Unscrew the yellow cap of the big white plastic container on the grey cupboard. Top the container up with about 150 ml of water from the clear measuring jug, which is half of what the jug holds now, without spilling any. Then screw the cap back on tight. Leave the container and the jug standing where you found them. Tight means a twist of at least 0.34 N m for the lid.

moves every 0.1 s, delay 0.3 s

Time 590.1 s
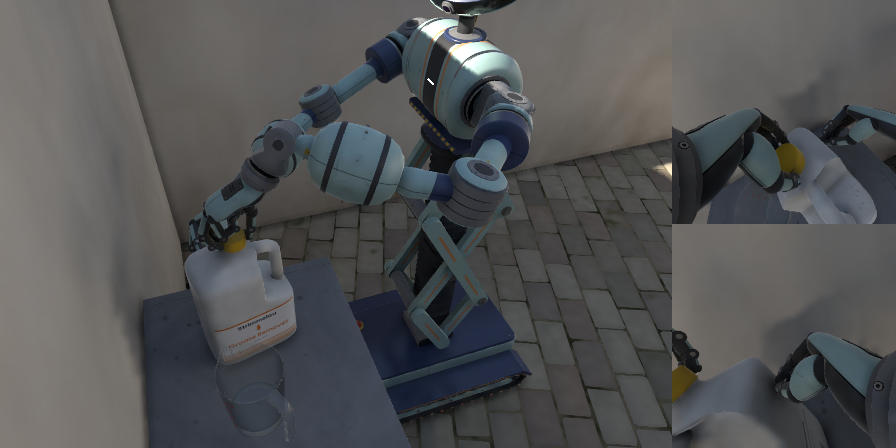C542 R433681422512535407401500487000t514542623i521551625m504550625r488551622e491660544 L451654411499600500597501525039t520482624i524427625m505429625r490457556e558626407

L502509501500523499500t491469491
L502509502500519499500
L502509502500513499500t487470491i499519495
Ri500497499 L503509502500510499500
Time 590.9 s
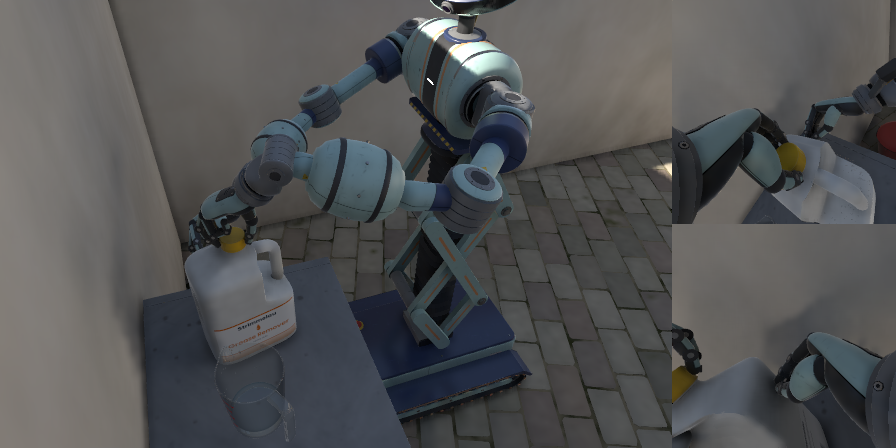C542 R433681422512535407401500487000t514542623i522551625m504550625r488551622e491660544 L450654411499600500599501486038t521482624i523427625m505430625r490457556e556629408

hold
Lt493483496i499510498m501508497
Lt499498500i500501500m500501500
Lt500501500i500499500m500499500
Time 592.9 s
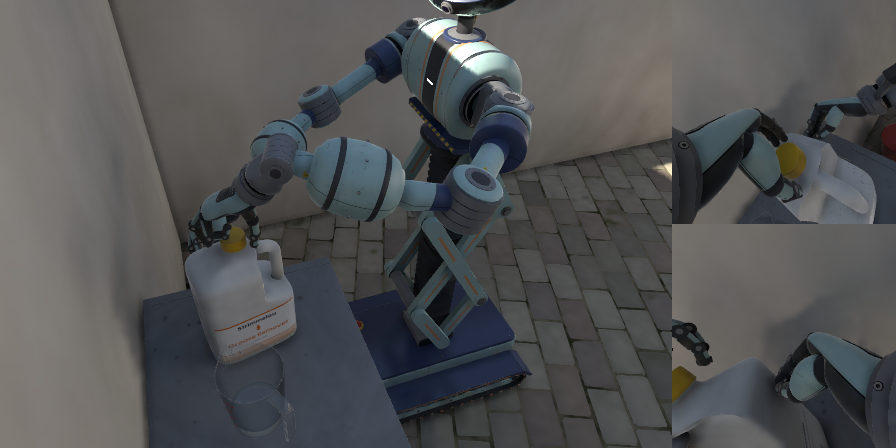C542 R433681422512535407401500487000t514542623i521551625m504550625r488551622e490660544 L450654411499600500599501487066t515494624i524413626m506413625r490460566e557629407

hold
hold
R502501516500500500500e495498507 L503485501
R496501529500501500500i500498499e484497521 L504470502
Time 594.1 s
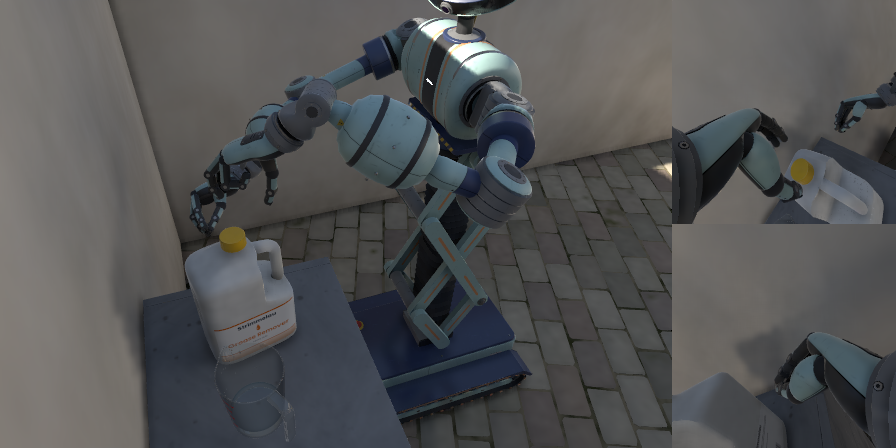C542 R429681450510535407401499489000t514541623i522551625m504550625r488551622e478667576 L462629417481598491598518487066t515494624i524413626m506413625r490460566e569623403

R503501512 L510494505
R503500503i499497499 L505498501500500501500
Rt501503499i499497498
Ri499497499
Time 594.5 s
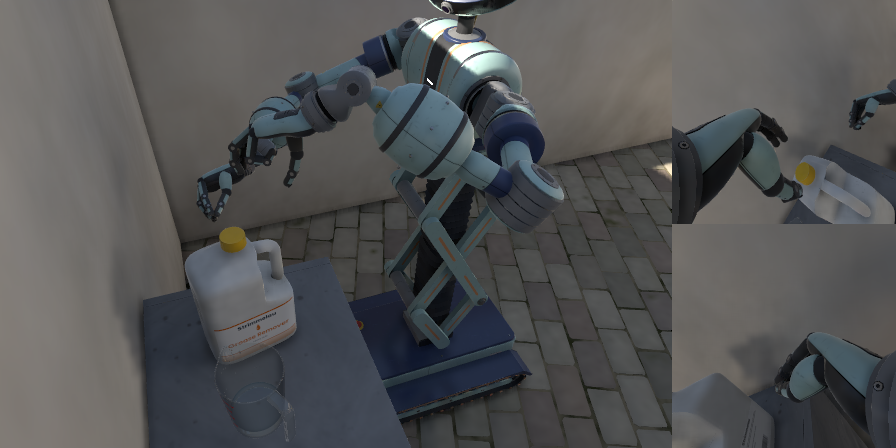C542 R429681459510534406401499489000t515541624i522551626m504550625r488551622e478670585 L469624420471595486595527485066t515494624i524413626m506413625r490460566e578623401

Ri500498499m500500499r500501500 L501499501
Rt500490503i500511503m500509502r499513503
Rt499467503i501531503m499537504r498538504
Rt499457502i501545501m500548502r499549500
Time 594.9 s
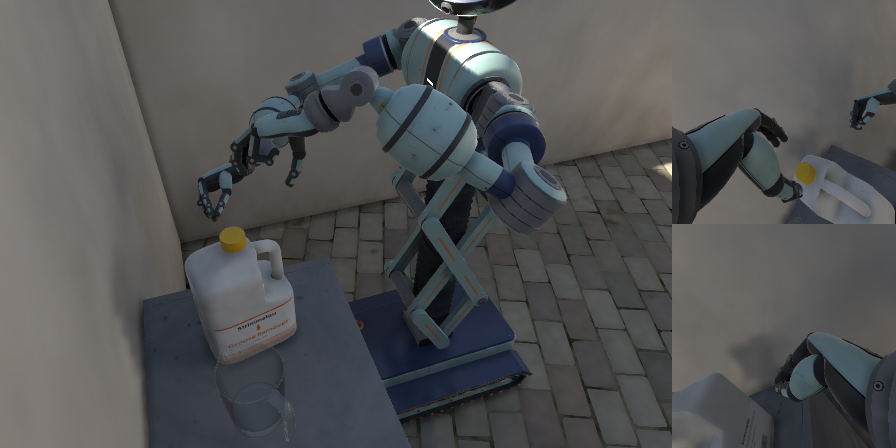C542 R429681459510534406401499489000t515542624i521551626m504550625r488551622e478670585 L469624420471595486595527485066t515494624i524413626m506413625r490460566e578623401

Rt501459498i499542496m500545498r501539497
Rt501473496m501525496r502521496
Ri499514496m500511497r501509498
Rt500494498
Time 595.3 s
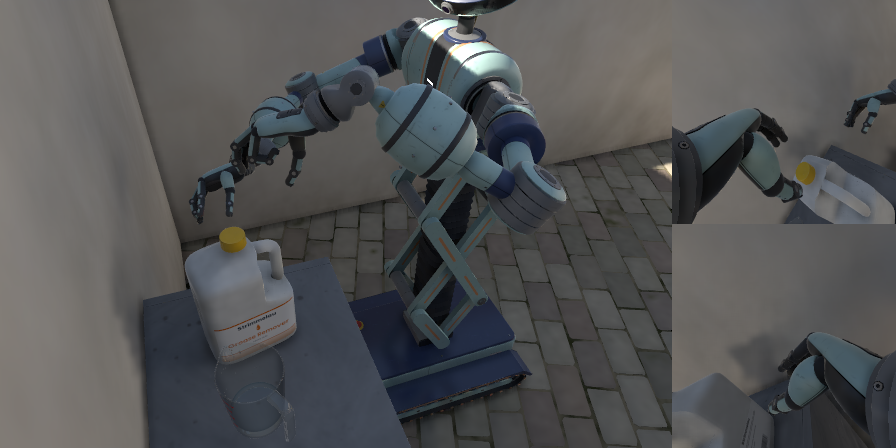C542 R429681459510534406401499489076t514502626i522591628m504595628r486598624e478670585 L469624420471595486595527485066t515494624i524413626m506413625r490460566e578623401

hold
hold
hold
hold
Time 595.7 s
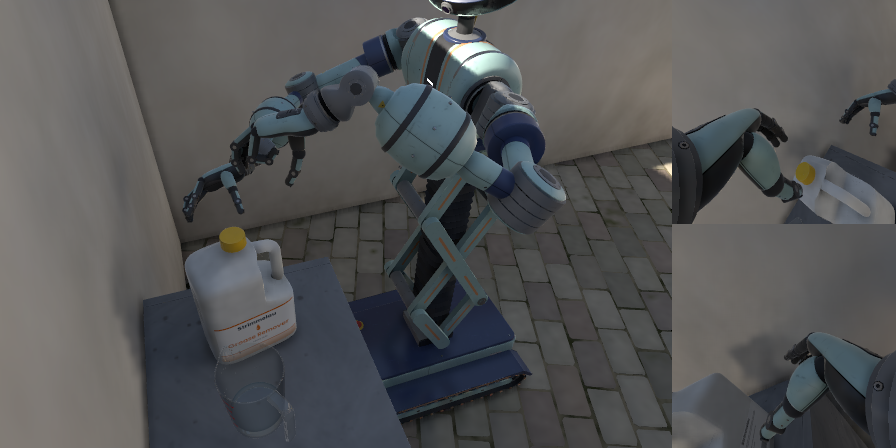C542 R429681459510534406401499489096t515488623i521603625m504606625r488606622e478670585 L469624420471595486595527485066t515494624i524413626m506413625r490460566e578623401

hold
hold
hold
hold
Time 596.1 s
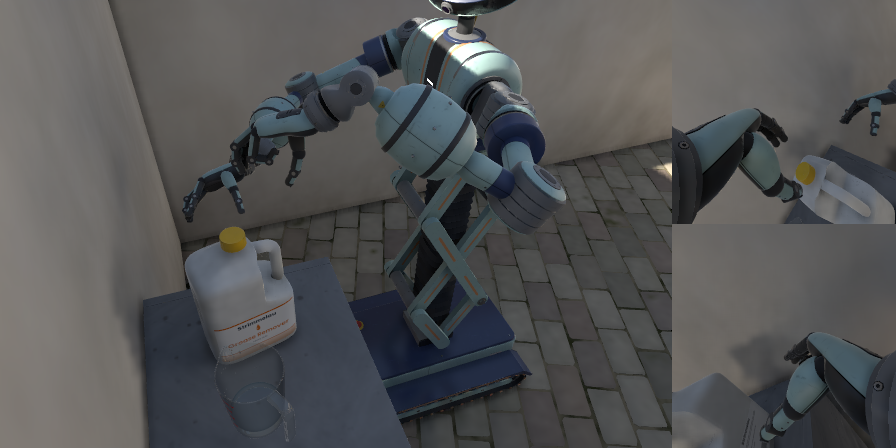C542 R429681459510534406401499489096t515488623i521602625m504606625r487606622e478670585 L469624420471595486595527485066t515494624i524413626m506413625r490460566e578623401

hold
hold
hold
hold
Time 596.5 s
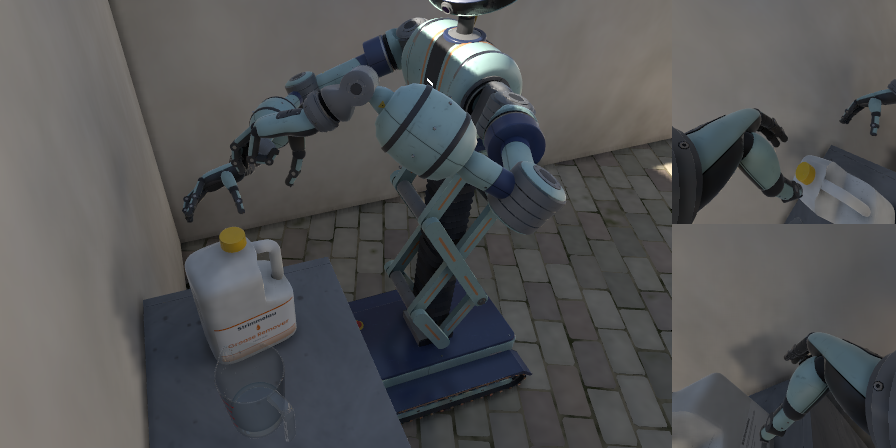C542 R429681459510534406401499489096t515488623i521602625m504606625r487606622e478670585 L469624420471595486595527485066t515494624i524413626m506413625r490460566e578623401

hold
hold
Ri500503499
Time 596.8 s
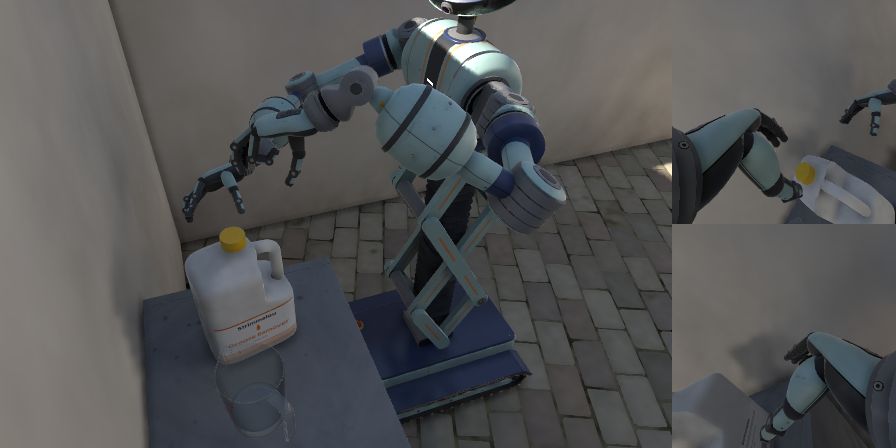C542 R429681459510534406401499489096t515488623i521603625m504606625r487606622e478670585 L469624420471595486595527485066t515494624i524413626m506413625r490460566e578623401

done
